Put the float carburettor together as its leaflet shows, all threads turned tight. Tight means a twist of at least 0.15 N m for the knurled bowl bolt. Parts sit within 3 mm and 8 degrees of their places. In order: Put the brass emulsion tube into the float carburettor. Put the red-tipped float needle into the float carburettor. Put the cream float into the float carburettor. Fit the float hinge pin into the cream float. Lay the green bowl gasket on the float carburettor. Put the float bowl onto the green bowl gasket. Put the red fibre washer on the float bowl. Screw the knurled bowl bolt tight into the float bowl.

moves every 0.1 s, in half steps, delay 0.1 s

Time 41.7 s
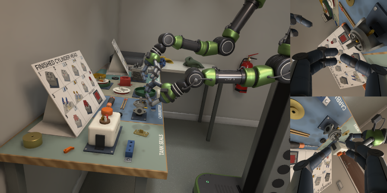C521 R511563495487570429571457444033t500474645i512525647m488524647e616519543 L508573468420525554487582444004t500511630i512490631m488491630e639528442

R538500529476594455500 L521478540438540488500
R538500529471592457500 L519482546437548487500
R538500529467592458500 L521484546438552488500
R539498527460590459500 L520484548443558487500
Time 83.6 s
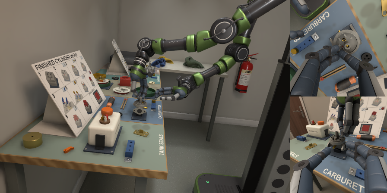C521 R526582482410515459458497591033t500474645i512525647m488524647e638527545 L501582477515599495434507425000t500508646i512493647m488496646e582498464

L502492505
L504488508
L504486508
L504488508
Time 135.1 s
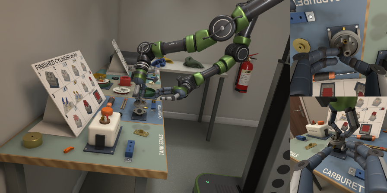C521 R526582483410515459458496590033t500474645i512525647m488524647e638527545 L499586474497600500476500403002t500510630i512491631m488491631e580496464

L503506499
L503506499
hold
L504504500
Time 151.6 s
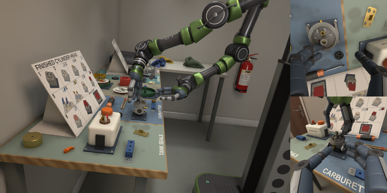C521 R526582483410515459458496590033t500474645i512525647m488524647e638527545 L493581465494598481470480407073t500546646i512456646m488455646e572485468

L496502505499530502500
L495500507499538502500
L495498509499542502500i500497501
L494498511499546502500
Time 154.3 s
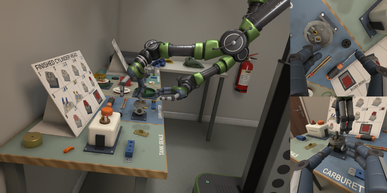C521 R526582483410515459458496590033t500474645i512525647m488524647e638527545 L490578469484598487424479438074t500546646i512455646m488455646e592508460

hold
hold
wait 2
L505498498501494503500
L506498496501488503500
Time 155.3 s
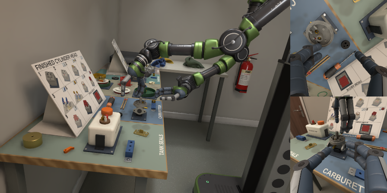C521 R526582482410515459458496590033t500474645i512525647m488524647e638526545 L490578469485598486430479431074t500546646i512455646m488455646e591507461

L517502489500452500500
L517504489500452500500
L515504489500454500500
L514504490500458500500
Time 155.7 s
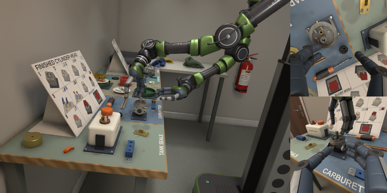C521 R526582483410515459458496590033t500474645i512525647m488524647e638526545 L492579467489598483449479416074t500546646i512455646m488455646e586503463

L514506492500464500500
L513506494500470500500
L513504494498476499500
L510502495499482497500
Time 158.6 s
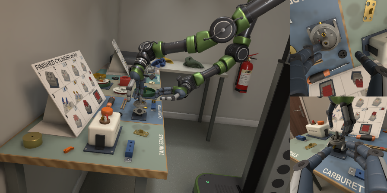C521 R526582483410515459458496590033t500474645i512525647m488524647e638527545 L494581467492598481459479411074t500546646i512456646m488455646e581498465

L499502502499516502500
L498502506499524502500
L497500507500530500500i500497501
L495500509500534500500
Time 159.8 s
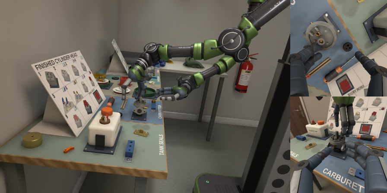C521 R526582482410515459458496590033t500474645i512525647m488524647e638527545 L491582469485598486429479432074t500546646i512456647m488455646e591507461

L504496501
L504494501500498500500
L504492500500494500500
L506490496500484500500
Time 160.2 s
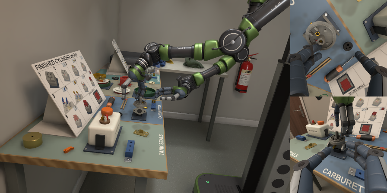C521 R526582482410515459458496590033t500474645i512525647m488524647e638527545 L491581469484598486429479433074t500546646i512455647m488455646e591508461

L507490492500470500500
L511492489500460500500i500498499
L511494487500452500500i500499499
L513496488498454499500i500502500
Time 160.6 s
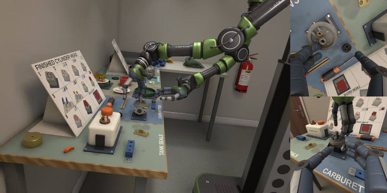C521 R526582483410515459458496590033t500474645i512525647m488524647e638527545 L492580469486598485437479425075t500546646i512452647m488455646e589506462

L512496490498458499500i500503500
L512496492498470499500
L508496495500482500500
hold
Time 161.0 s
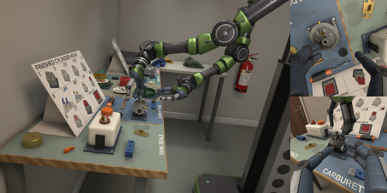C521 R526582483410515459458496590033t500474645i512525647m488524647e638527545 L493580467490598481456479413074t500546646i512454646m488455646e583500464

hold
hold
hold
L504500500
L509500499
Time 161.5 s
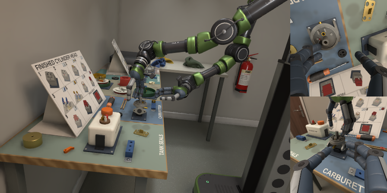C521 R526582483410515459458496590033t500474645i512525647m488524647e638527545 L494580467491598481459479411074t500546646i512454646m488455646e582499465

L511502500
L511502498
L509504499
L507504498
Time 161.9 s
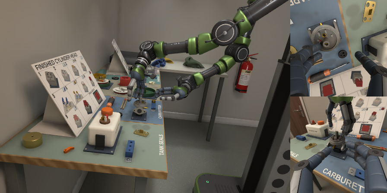C521 R526582483410515459458496590033t500474645i512525647m488524647e638527545 L495581467491598481459479411074t500546646i512454646m488455646e583500464

L504504500
hold
L503502499
Li500500501
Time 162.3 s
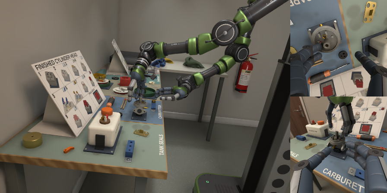C521 R526582483410515459458496590033t500474645i512525647m488524647e638527545 L495581467491598481459479411074t500546646i512455646m488455646e584500464

L501502496
hold
L500502496
L498502495
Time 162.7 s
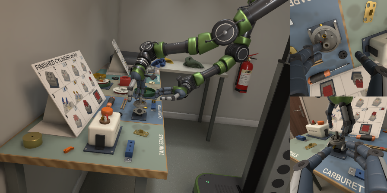C521 R526582483410515459458496590033t500474645i512525647m488524647e638527545 L495581466491598482459480411074t500546646i512456647m488455646e583500464

hold
L498502495
hold
L498502495
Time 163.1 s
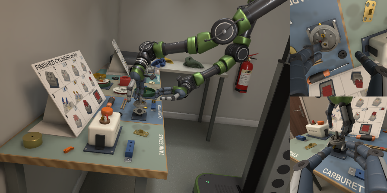C521 R526582483410515459458496590033t500474645i512525647m488524647e638527545 L494581466491598482459480411073t500546646i512456647m488455646e582499464

Li500498501
L500502496
Li500499500
L501496498
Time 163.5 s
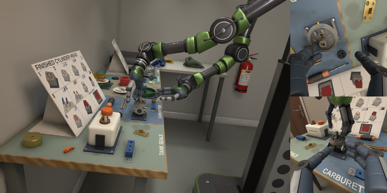C521 R526583483410515459458496590033t500474645i512525647m488524647e638527545 L493582465491598481459479411074t500546646i512455647m488455646e581498464

Li500499499
L503494499i500500499
L503494499
L503492499
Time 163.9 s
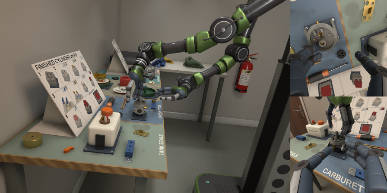C521 R526582483410515459458496590033t500474645i512525647m488524647e638527545 L493582465491598481459479411074t500546646i512455647m488455646e581498464

L504492500
L508492501
L510494502
L509496504
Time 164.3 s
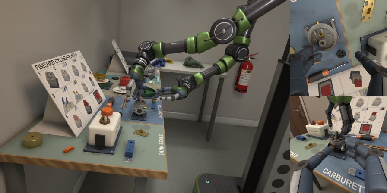C521 R526582483410515459458496590033t500474645i512525647m488524647e638527545 L493581465491598481459479411074t500546646i512455646m488455646e582499464

hold
hold
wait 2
L507498503
L509500504
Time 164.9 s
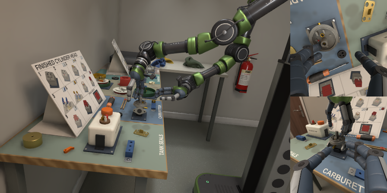C521 R526582483410515459458496590033t500474645i512525647m488524647e638527545 L494581466491598481459479411074t500546646i512455646m488455646e583500464

L511502506
L509502504
L507504503
hold
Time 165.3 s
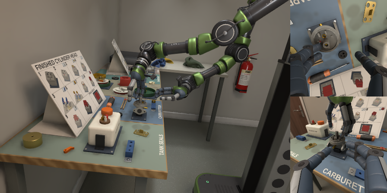C521 R526582483410515459458496590033t500474645i512525647m488524647e638527545 L495581467491598481459479411074t500546646i512455646m488455646e584501464

L504504500
Li500499501
L501502496
L500502496i500498501
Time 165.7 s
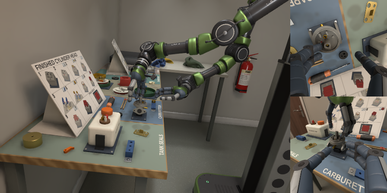C521 R526582483410515459458496590033t500474645i512525647m488524647e638527545 L495581467491598482459479411073t500546646i512456646m488455646e584500464

L498502495
Li500498501
L498502495
L498502495i500497501
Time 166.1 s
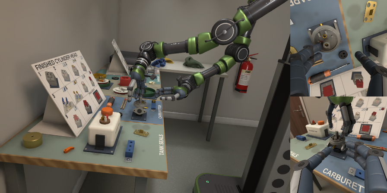C521 R526582483410515459458496590033t500474645i512525647m488524647e638527545 L495581467491598482459480411073t500546646i512456646m488455646e583499464

hold
L500504496
hold
L501504496
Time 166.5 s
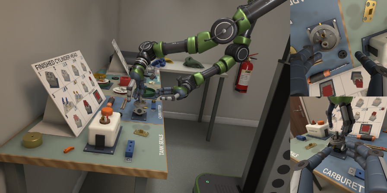C521 R526582483410515459458496590033t500474645i512525647m488524647e638527545 L494581466492598482458480411074t500546646i512455647m488455646e582499464

Li500497500
L503500499
hold
hold
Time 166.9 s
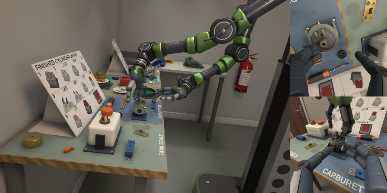C521 R526583483410515459458496590033t500474645i512525647m488524647e638527545 L493582466491598482459480411074t500546646i512456647m488455646e582498464

hold
hold
hold
Li500496500
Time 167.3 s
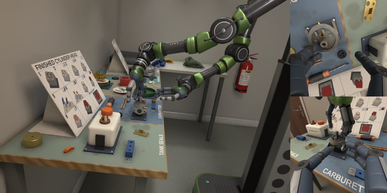C521 R526582483410515459458496590033t500474645i512525647m488524647e638527545 L493582466491598481459479411073t500546646i512456647m488455646e582498464

hold
L504496500
L504492500
L504490500505502498500
L502490501510506495500t500503500i500493500m500498501
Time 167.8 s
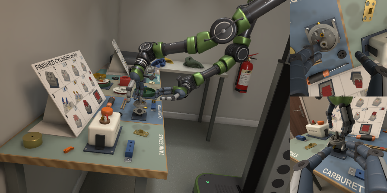C521 R526582483410515459458496590033t500474645i512525647m488524647e638527545 L494582466491598481459479411074t500546646i512455647m488455646e582499464

L498494499519514490500
L494498498526520486500t500505500i500493499m500496500
L493506495530524482500i500498500
L491508496532526482500t500505500i500498500m500495500
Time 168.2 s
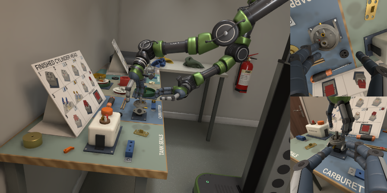C521 R526582483410515459458496590033t500474645i512525647m488524647e638527545 L493581466494599487455486412080t500548646i512449647m488453647e583501462

L490510498530526482500m500496500
L490512498528524483500t500505500i500497500m500494500
L492512499523522485500
L494510500518516487500
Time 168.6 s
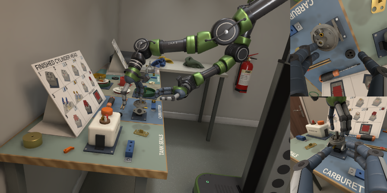C521 R526582482410515459458496590033t500474645i512525647m488524647e638527545 L492583466505600506442507419090t500554646i512447647m488447647e580499458

L498510499512512492500
L502506501506508496500
hold
L504498501502502501500
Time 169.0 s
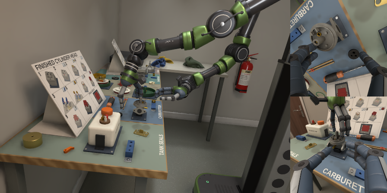C521 R526582482410515459458496590033t500474645i512525647m488524647e638527545 L491585466511599513436517425094t500556646i512445647m488445647e574492456

hold
L504498500
hold
hold
L503498499
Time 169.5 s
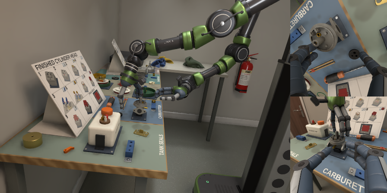C521 R526582482410515459458496590033t500474645i512525647m488524647e638527545 L491585466511598513435517426094t500556646i512445647m488445647e574492456

L503500499
L504502500
L505504498
hold
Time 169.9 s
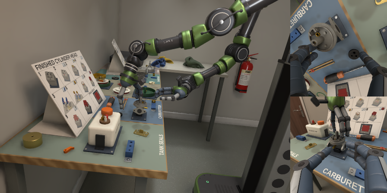C521 R526582482410515459458496590033t500474645i512525647m488524647e638527545 L490586466511598513435517426094t500556646i512445647m488445647e573491456

L505504498
Le482472504
hold
L504502500
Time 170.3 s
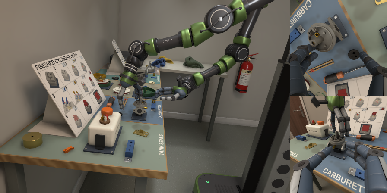C521 R526582482410515459458496590033t500474645i512525647m488524647e638527545 L490586466511598514436518426095t500556646i512443646m488445647e571489456

L505502498i500502501e479468505
L503500497e479468505
Li500503501e484476503
Li500504501
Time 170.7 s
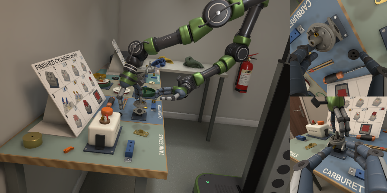C521 R526582482410515459458496590033t500474645i512525647m488524647e638526545 L490586466512598514436518426096t500556646i512442646m488445647e568484457

Li500505501
hold
Li500506501
Li500507501
hold
Li500508501
hold
Li500509501
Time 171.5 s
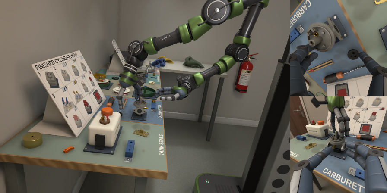C521 R526582483410515459458496590033t500474645i512525647m488524647e638527545 L490586466512598514436518426096t500556646i512442646m488445647e567482457

L504496500497500501500e522534500
L506492500495502502500e544564497
L507486505491508507500i500508501e565590499
L508480507486514514500i500499500e571590503
L507474511480520520500i500495500e574582509
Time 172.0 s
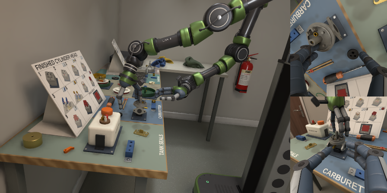C521 R526583482410515459458496590033t500474645i512525647m488524647e638527545 L490586466511599512435516426092t500556646i512450647m488445647e572489456

L506472513476524525500
L503476516475526527500
L503480514478526526500
L502488511484520520500
